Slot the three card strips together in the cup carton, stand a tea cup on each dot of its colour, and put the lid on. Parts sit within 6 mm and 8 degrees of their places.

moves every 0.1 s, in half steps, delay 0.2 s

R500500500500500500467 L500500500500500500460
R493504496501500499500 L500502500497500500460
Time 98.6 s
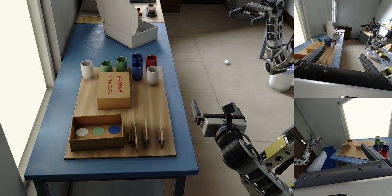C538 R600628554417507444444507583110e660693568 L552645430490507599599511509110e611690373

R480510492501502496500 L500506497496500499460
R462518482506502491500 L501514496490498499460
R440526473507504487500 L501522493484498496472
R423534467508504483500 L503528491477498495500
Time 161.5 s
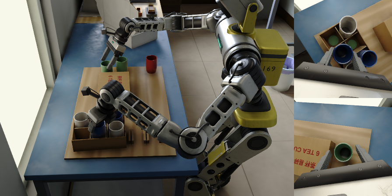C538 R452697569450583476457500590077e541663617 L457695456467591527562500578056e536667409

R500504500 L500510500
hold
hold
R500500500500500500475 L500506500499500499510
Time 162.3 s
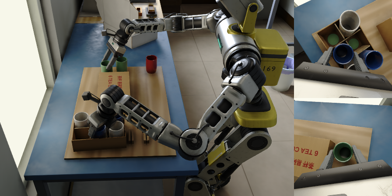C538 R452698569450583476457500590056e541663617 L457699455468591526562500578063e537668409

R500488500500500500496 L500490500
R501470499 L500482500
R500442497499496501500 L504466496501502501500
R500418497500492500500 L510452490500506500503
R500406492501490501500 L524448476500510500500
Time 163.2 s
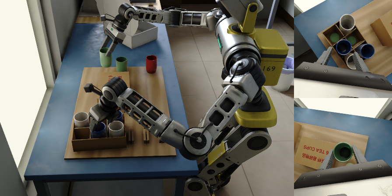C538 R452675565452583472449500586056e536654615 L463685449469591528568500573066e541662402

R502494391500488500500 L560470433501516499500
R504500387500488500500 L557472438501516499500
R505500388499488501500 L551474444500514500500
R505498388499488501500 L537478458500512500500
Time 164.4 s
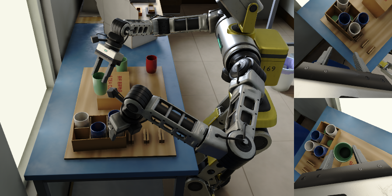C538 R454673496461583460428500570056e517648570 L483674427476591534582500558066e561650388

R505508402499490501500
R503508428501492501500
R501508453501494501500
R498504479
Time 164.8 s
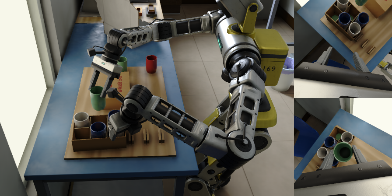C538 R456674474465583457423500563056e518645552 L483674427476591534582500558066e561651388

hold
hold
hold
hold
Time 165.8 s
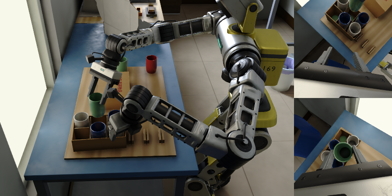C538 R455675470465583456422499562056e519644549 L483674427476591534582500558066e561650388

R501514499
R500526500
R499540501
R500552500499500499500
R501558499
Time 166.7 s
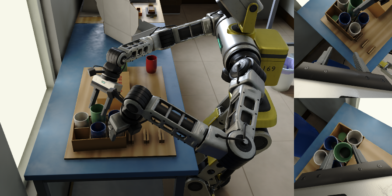C538 R455691470465583456422500562056e521653549 L483674427476591534582500558066e561650388

R500520500
R500512500500500500510 L500500503500500500511
R500504500500500500507 L499502516
R500500500 L496504533501498501500
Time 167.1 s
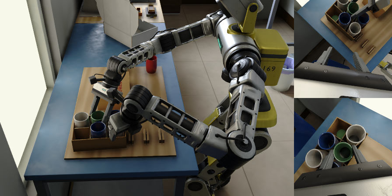C538 R455697470465583456421500562057e521655549 L483674427476591534582500558066e561650388

R500490500 L494506561
R500476503 L493508585501498501500
R502462513501498499500 L490508599503498503500
R506452528503494497510 L490510605
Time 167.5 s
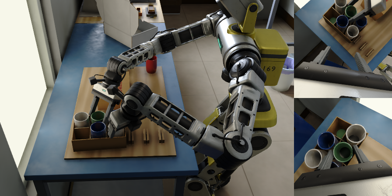C538 R455696469465583456421500562063e521654549 L482675436475590535581500559077e556654391

R512454554503490494500e488496553 L490510608504498501500
R517466580504488493500 L492508609
R520478597506486491500 L490508608503496503500
R523484606505486489500 L490510608
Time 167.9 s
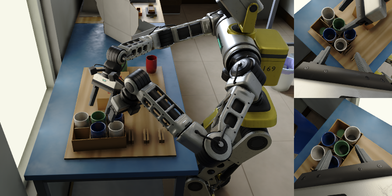C538 R457687478470584456419501558073e518653560 L480678458473589536580500560077e544661399

R523486609505486489500 L490510608503498503500
R522488610504486490500 L490510608503498503500
R523486611506486491500 L490510608503498503500e450522574
R523488611507486490500 L490510608503498503500e453520580
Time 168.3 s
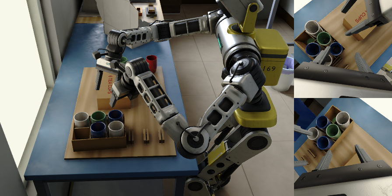C538 R462683500480588456413505550073e519654579 L478680481471588537579500562077e532665413

R522486610505486489500 L490510608503496503500
R522486610504486490500 L490510605
R523486611506486491500 L492510606503498503500
R523486611507486490500 L490510608503498503500
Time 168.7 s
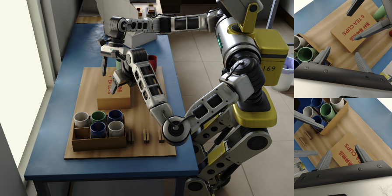C538 R467680523490590458409509541073e523653595 L476682504469587538577501563077e523668430

R522484610505486489500 L490510608503498503500
R522486610504486490500 L490508605503498503500
R522486610506486491500 L492510606504498501500
R523484609506486491500 L490510608503498503500
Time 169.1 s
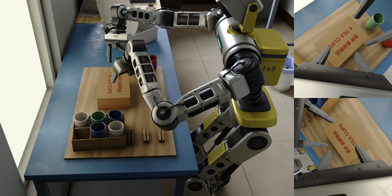C538 R472677547500592461406514532073e529650607 L474684527467586539576501564077e517668448

R523484609507486490500e526462545 L490510608503496503500
R522486610507486490500e528454543 L489508606503496503500
R522484610506486491500e530452541 L490508605503498503500
R522486610506486491500e526452534 L490510605503498503500
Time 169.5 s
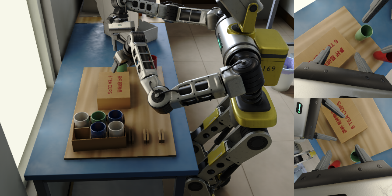C538 R476673570510593465404519523073e535644617 L472686550465585539575500566077e516664468

R520486606506488491500e524450526 L493510602504498501500e514462589
R519486596506488491500e519454518 L492508592503498503500e513446579
R515488573504492493500e513468510 L490504568503498503500e515456562
R509492548501494496500e507480504 L494502544e516476544
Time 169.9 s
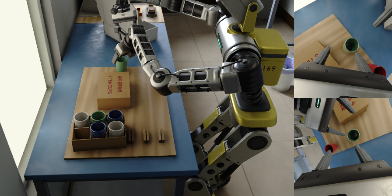C538 R481670593519593470404524514073e540634623 L471688573463584540574500567077e519656488

R503498523 L496502521
hold
R500500500
hold
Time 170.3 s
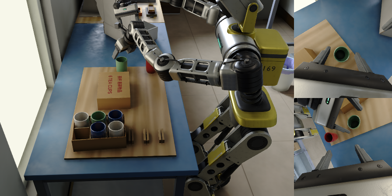C538 R483669602523593471404527511073e541631624 L470689581462583541573500568077e521652494

L500502500
L500512500
L501524499
L501534499
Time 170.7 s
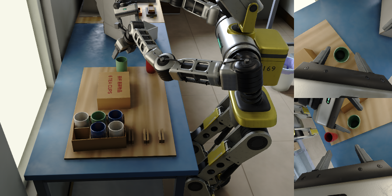C538 R483669602523593471404527511073e541631624 L470690581462583541574500568077e521653494

L501538499
L499532499
L499520499
L500508500
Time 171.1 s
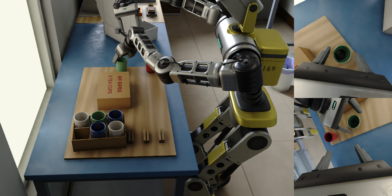C538 R483669602523593472404527511073e541631624 L470697581462583541574500568077e522656493

hold
hold
L500500500501500501475
hold
hold
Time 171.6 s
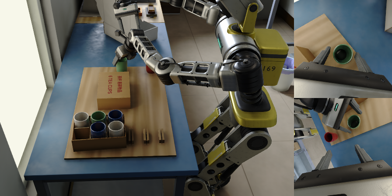C538 R483669602523593472404527511073e541631624 L470698581462583541574500568077e522657493

hold
L500498500
L500488500
L500472500
L500444500500498500500
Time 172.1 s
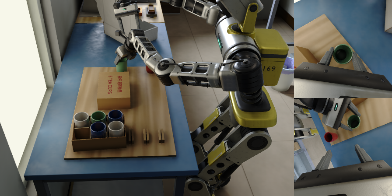C538 R483669602523593472404527511073e541631624 L470698581462583541574500568056e522657493

L500420500
L500408494500498500500
L497412483500496500500
L489434456
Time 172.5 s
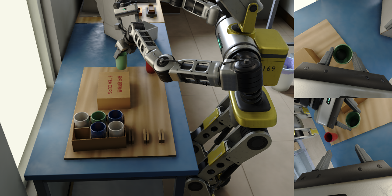C538 R483669602523593471404527511073e541631624 L470685580461583541573500569056e520649493

L485458432500498500500
L479482410500496500500
L477496397
L476502393499496499500e483528408
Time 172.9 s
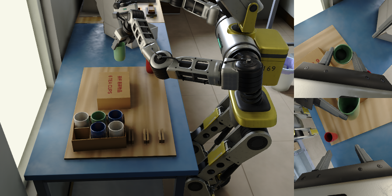C538 R483669602523593471404527511073e541631624 L467672570460582540571500570056e515647481

L476502393e490526412
L476502393500498500500
L476502393500496500500
L476500393
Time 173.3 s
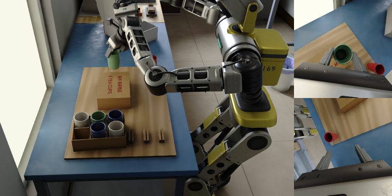C538 R483669602523593471404527511073e541631624 L462672547459583539570500572056e512653461

L477500394499498499500
L476500393500496500500
L476500393500496500500
L476500393
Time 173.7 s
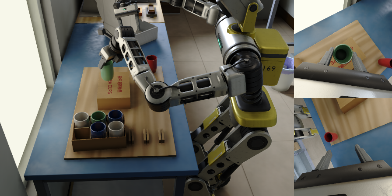C538 R483669602523593471404527511073e541631624 L457672524459583538568500573056e513655443

L477500394500498500500
L476500393500496500500
L476500393500496500500
L476500393500496500500
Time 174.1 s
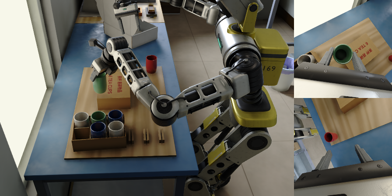C538 R483669602523593471404527511073e541631624 L452672501458583537566500575056e518655428

L476500393500496500500
L476500393499496499500
L477500394
L479504399500496500500
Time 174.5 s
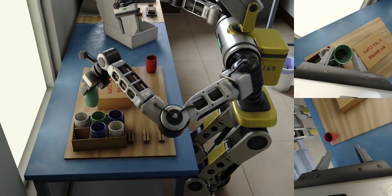C538 R483669602523593471404527511073e541631624 L447673478457583536564500577056e524654417

L480508408e518502476
L485510432
L489510456500498500500
L495504479
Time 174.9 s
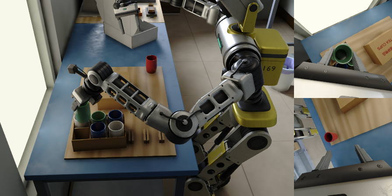C538 R483669602523593472404527511073e541631624 L442674458456583535562500578056e528654412

hold
hold
hold
hold
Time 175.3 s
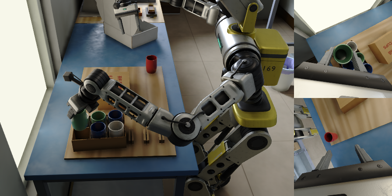C538 R483669602523593472404527511073e541631624 L441675454456583535562500579056e529654411

hold
hold
L499498501
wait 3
L501506501
L503514500
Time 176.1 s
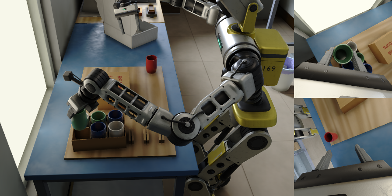C538 R483669602523593472404527511073e541631624 L441675454456583535562500579056e529654411

L501528499
L499540499
L500552500
L500558500
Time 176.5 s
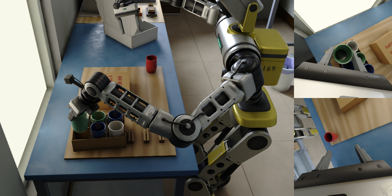C538 R483669602523593472404527511073e541631624 L441680454456583535562500579056e530657411

L501558499
L501556499
L500544500
L499532501
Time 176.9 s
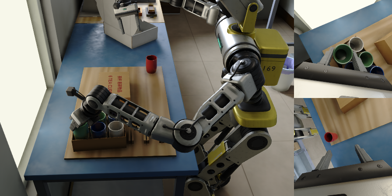C538 R483669602523593472404527511073e541631624 L441692454456583535562500579056e532661410

L500520500
L500512500500500500510
L501504499500500500507
hold
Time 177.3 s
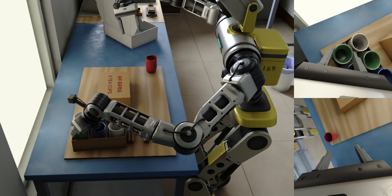C538 R483669602523593472404527511073e541631624 L441697454456583535562500579061e532663411

L500500500
L500498500
L500490500
L501480501
L503464506503494500500
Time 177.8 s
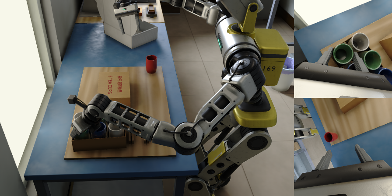C538 R483669602523593472404527511073e541631624 L441697454456583535562500579063e533663411

L504454513506486497472
L512458528508478494500
L519470546513474493500
L526482562514470491500
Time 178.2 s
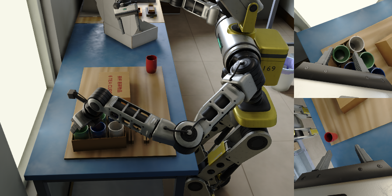C538 R483669602523593472404527511073e541631624 L442689456455582534556497583042e532661410

L531492569514468491500
L532496573514466491500
L532496573515466493500
L532494573515466493500
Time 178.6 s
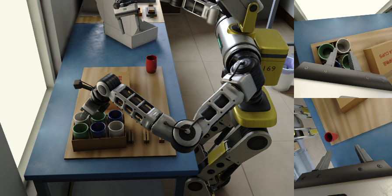C538 R483669602523593472404527511073e541631624 L448686469452582532536486592035e531663413

L534496572514466491500
L534494572514466491500
L532494573514468491500
L532494573514468491500
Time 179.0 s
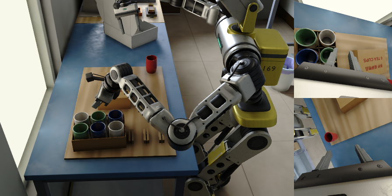C538 R483669602523593472404527511073e541631624 L455685484449581528511474596035e527666419

L532496573515466493500
L534496572515466493500
L534496572514468491500
L534494572514468491500
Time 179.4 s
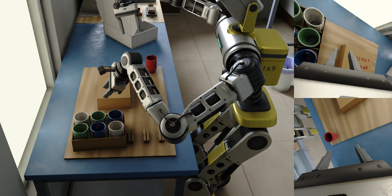C538 R483669602523593472404527511073e541631624 L462684500447582524486464592035e523669431

L534494572514466491500
L534494572515466493500e480488558
L532496573515466493500e475470551
L532496570514468491500e475462554
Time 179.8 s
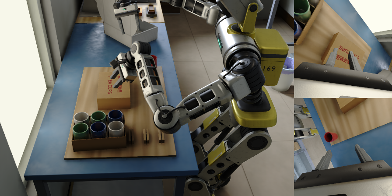C538 R483669602523593472404527511073e541631624 L469683515447583520462456582035e519670445

R499502499 L534496572514468491500e480464558
R493504487 L534494572514466491500e483462561
R484510471 L535494573514466491500e486460564
R469516448 L534494572515468493500e491462564
